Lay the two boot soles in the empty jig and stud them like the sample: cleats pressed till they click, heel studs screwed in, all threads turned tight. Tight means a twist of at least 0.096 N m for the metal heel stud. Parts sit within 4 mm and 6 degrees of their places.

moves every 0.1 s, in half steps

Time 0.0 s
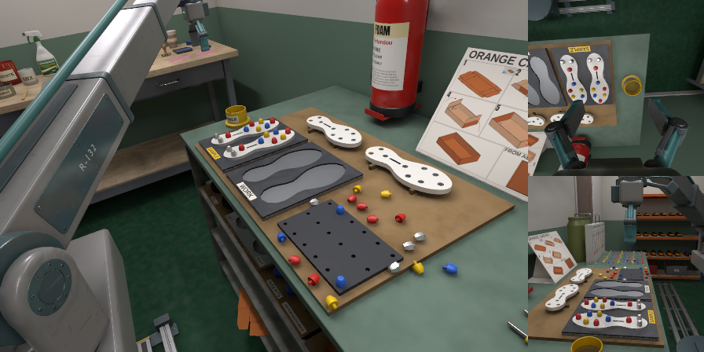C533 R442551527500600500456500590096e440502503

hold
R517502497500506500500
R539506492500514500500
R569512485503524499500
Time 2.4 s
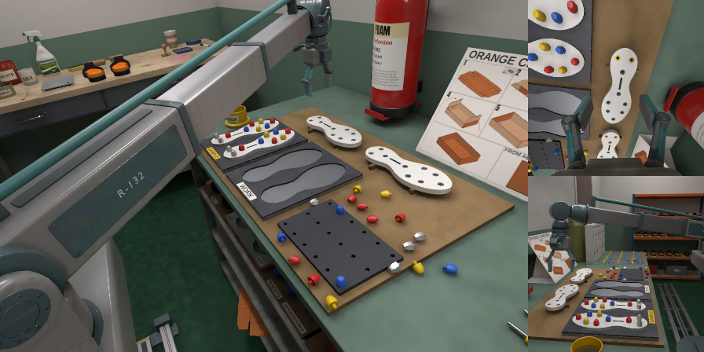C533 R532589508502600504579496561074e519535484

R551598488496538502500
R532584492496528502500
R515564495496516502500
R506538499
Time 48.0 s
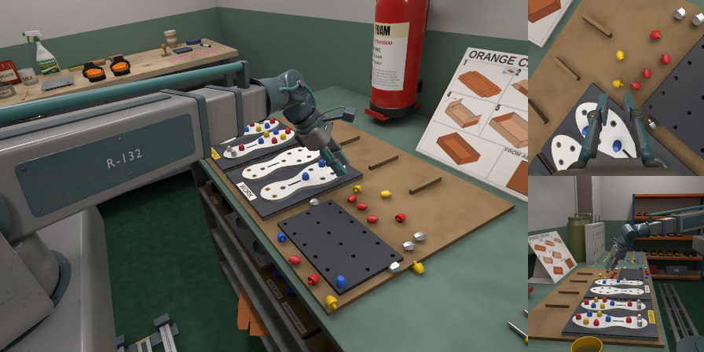C533 R534607419553585499467520408024e489554401

R523500424485478461500
R524504423484478463500
R524508423481476464500
R523512422479476467500
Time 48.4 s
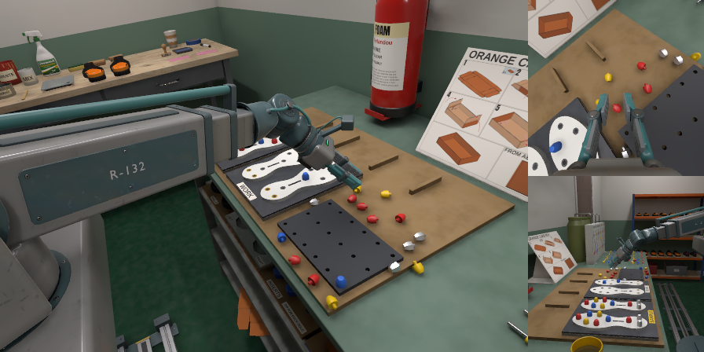C533 R538608405571571500485516402024e483561388

R523516422478474469500
R520524425477474473500
R518532433476476477500
R513534451483484486500
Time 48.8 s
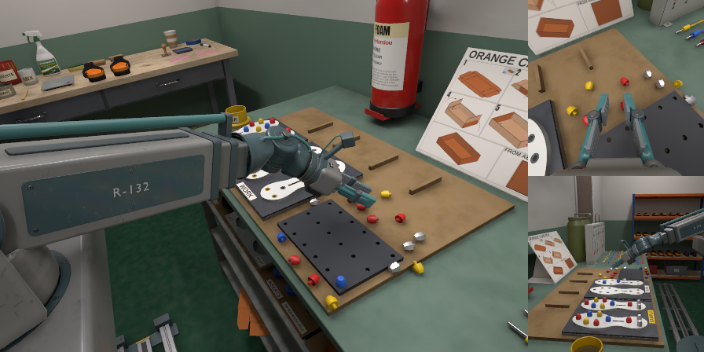C533 R541612393581559503501503400024e480569375

R510532471489492495500
R504522486
hold
hold
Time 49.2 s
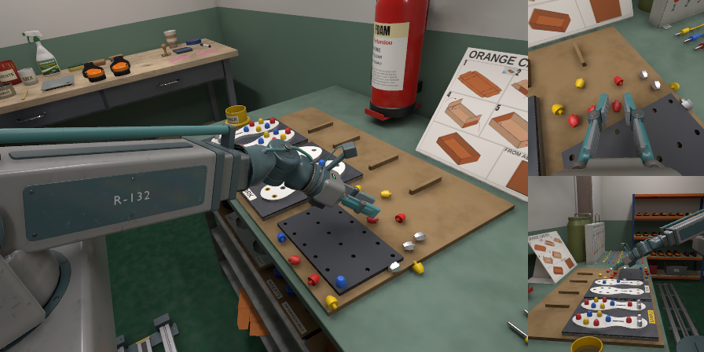C533 R542616390581559502503500400024e480573372

hold
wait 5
R502520501
R502536501
R502542501
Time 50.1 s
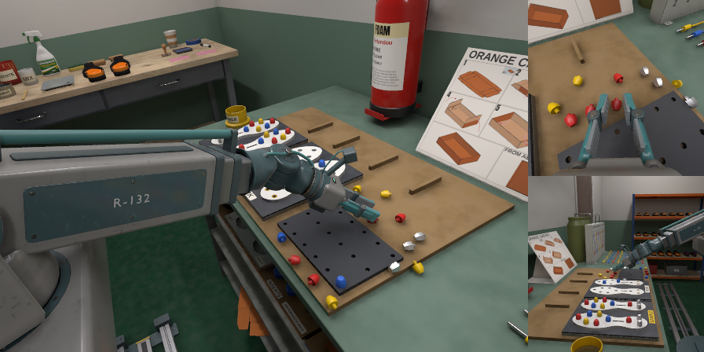C533 R542619390581559502503500400024e480575372

R500534500
R500524500
R500516500
hold
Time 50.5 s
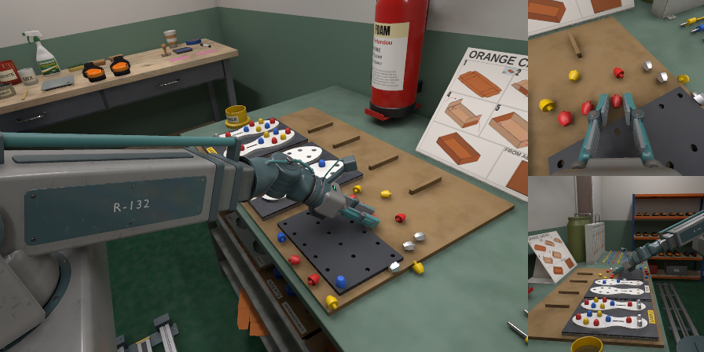C533 R542623390581558502503500400024e480579373

hold
hold
R500502500499502502490
R500502500499502502490
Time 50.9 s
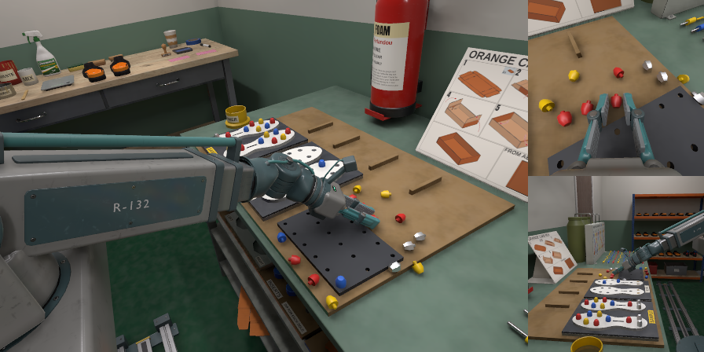C533 R542623390581559502503500400024e480579373

R500502500500500500476
R499502497500500500500
R499502497
hold
hold
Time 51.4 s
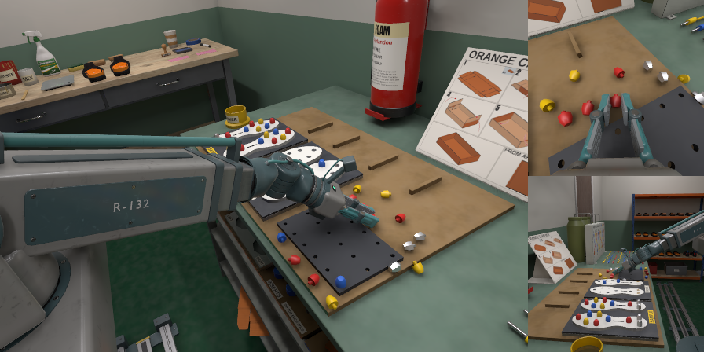C533 R542623391581558502503500400018e480580373

hold
hold
hold
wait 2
R501498498
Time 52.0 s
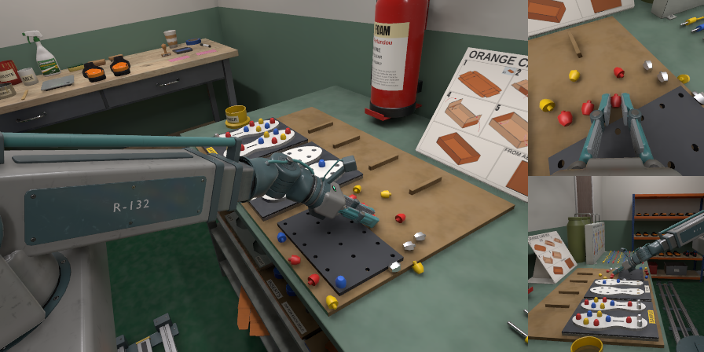C533 R542623390581558502503500400017e480580373

R500490500502502501500
R496474507514510507500
R492460516529522514500
R486456529546534525500
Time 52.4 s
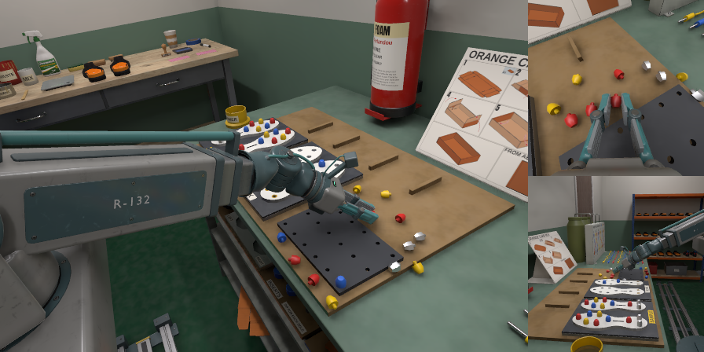C533 R542620391579561502497507400017e481575374

R482462538555542533500
R478472545559544541500
R474480550559544545500
R474486550556542546500
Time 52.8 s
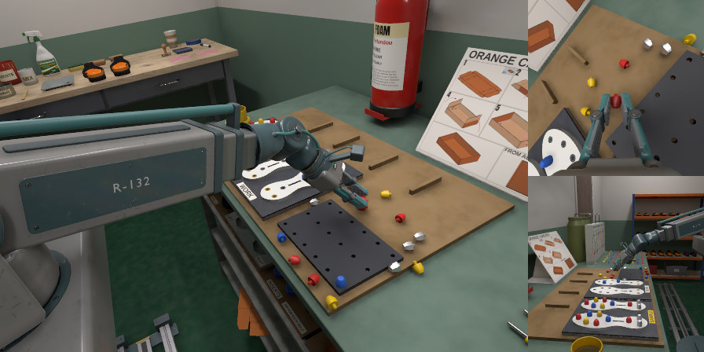C533 R538614398565576507468535412017e485564377

R473490552552540548500
R474492550549538549500
R476492551547536552500
R474496550546534554500
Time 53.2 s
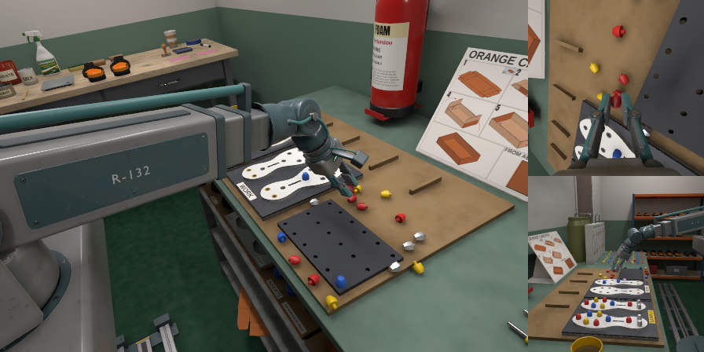C533 R534613407544588518438544436017e491558380

R474496550543532555500
R476498548542530553500
R476498548540528555500
R477500547538528556500
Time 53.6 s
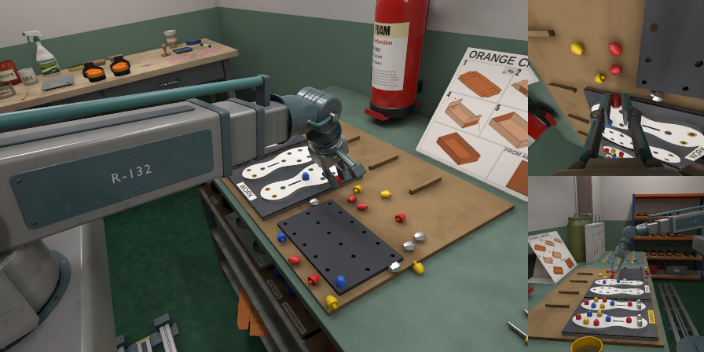C533 R530612416520591535415534460017e500556379

R477502547537526557500
R478504545537524557500
R479506543533520555500
R482510538523512541500
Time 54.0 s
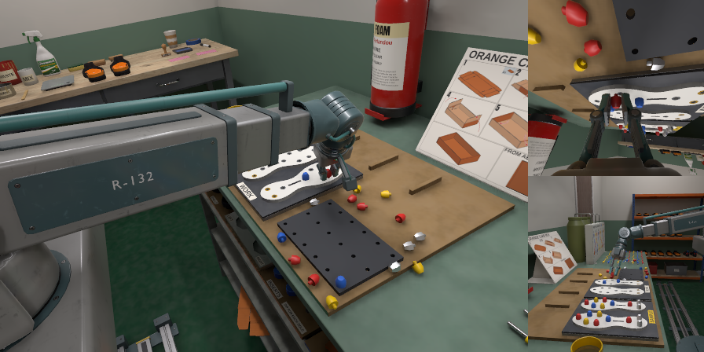C533 R526613423496585553403509479017e508560378

R485514531
R490512520503500509500
hold
hold
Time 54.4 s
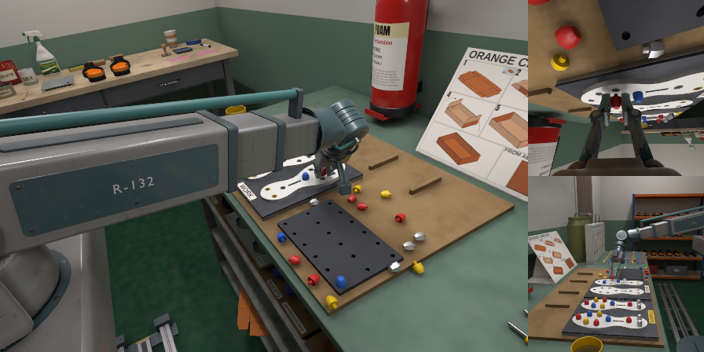C533 R524615428489581558402500481017e511563380

hold
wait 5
R500504500
R501508498
R499510497
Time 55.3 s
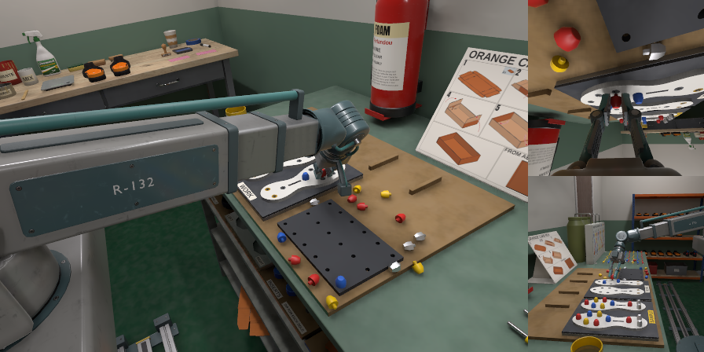C533 R524616427489581558402500481017e511564380

R499510497
R500510500
R500508500
R500506500
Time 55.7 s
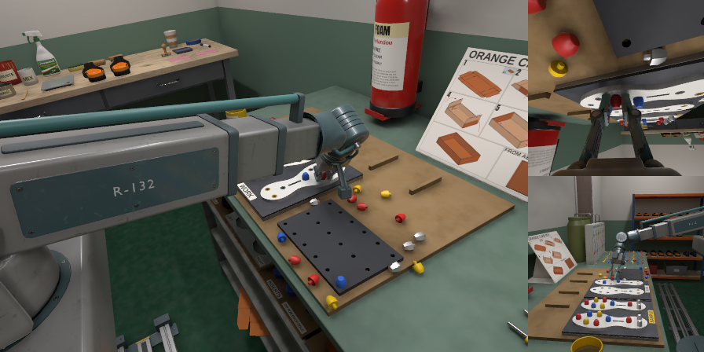C533 R524617427489581558402500481017e511565380

hold
hold
R500502500500500500510
R500502500500500500509
hold
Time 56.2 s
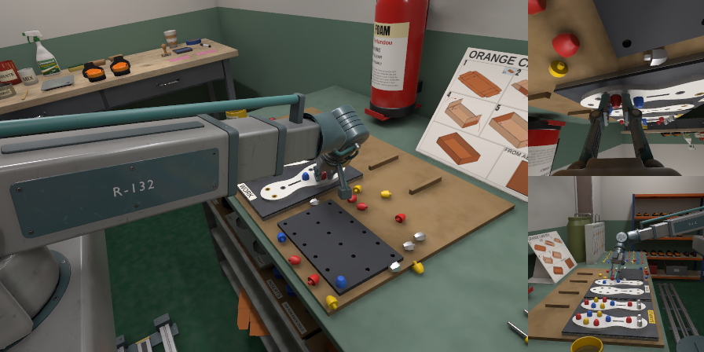C533 R524617427489581558402500481023e511565379

hold
hold
hold
R499498502491500499500
R498490503479500496500
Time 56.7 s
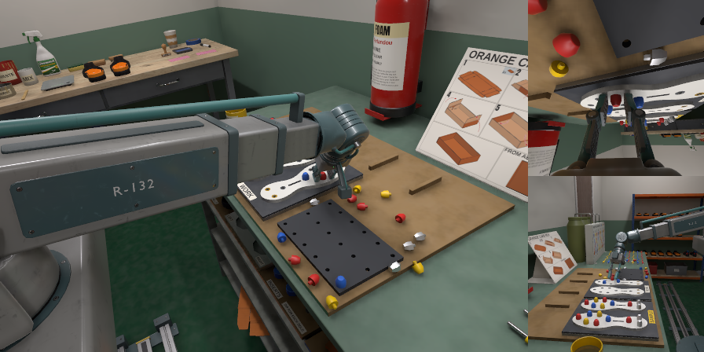C533 R524617427489582556402500481027e511565380

R498482506467500493500
R499478504461500491500
R499476504458500492500
R499478504459500493500
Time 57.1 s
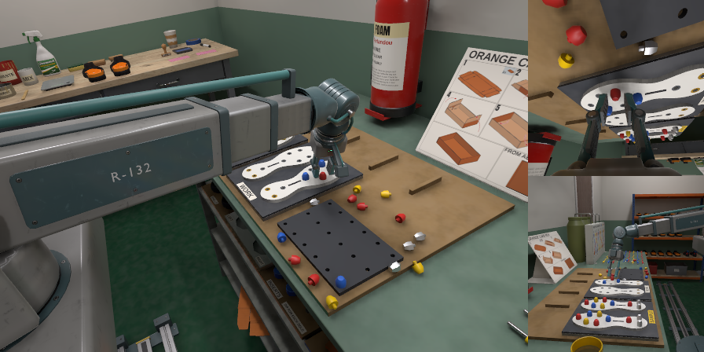C533 R523613428493593536402500481027e509557390

R501482506459500493474
R500490507459500493500
R501498506458500492500
R498502506458500492500
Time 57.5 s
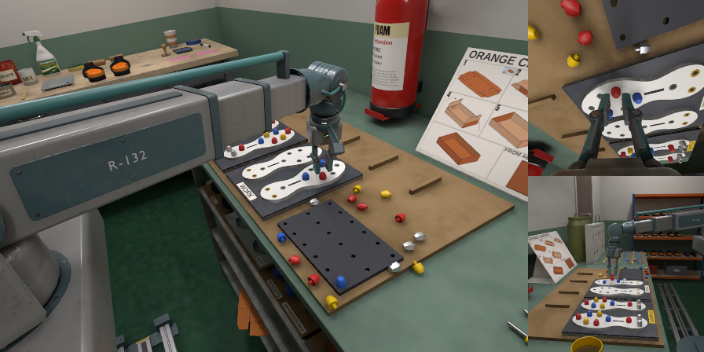C533 R524612429498599512402500481014e508552402

R499502504467500493500
R501500503479500496500
R500504500
R500510500
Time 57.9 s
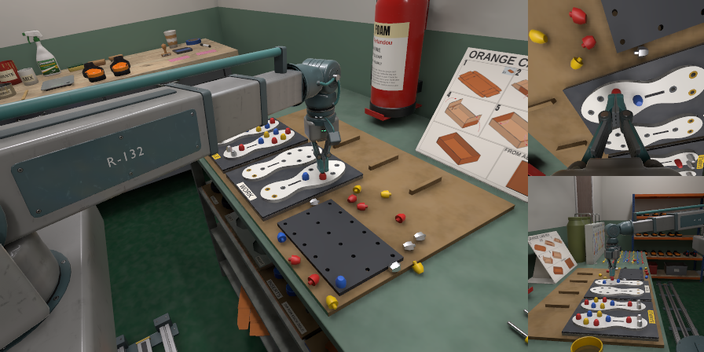C533 R524612429500600500402500481000e507552411

R500516500
R500518500
R500518500
R500520500
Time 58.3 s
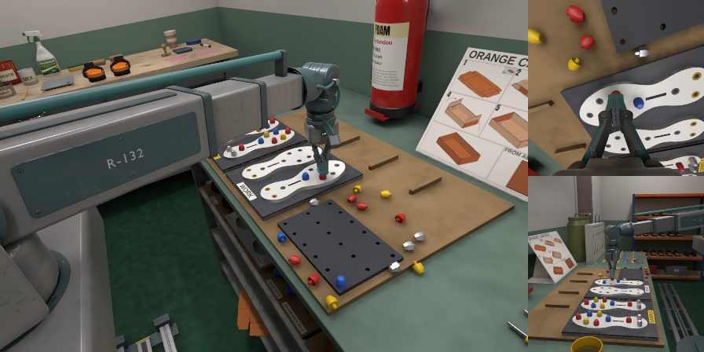C533 R523614429500600500402500481000e507554411

R500526500
R502532501500500500500
R502532501
hold
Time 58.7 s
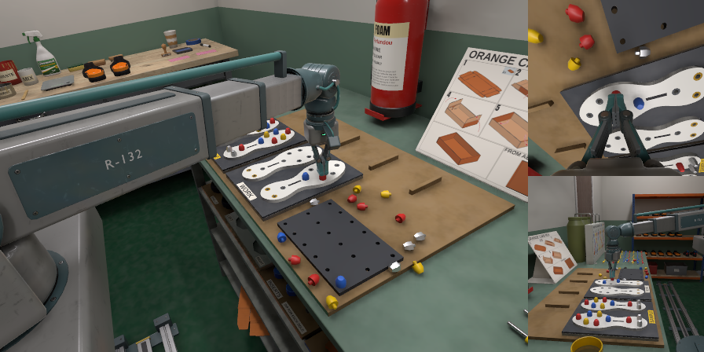C533 R523614429501600500402501481000e507555411

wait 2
R502514501
R502498497499500502526
R511488479500500500500
R522482455501498498500
